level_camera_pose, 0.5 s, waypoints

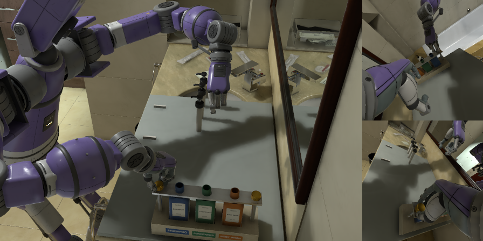R -63 743 699, 0 100 -2, 67 1 74, 18, tips 15 30 124, 24 64 126, 6 63 125, -10 40 61. L 95 644 921, 0 100 1, 9 -1 100, 32, tips 16 -15 109, 16 -79 109, 6 -44 74, -10 -40 66. Base. Camera 921, 0 60 80, 100 0 0
R484686425500600498567501574018t500500500i500500500m500500500r500500500 L524661480500600501509499600032t500500500i500500500m500500500r500500500 B500500500

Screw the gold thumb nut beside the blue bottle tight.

R484686425499600499599501510004t502511497i498493498m500496499r500502496 Lr500500499
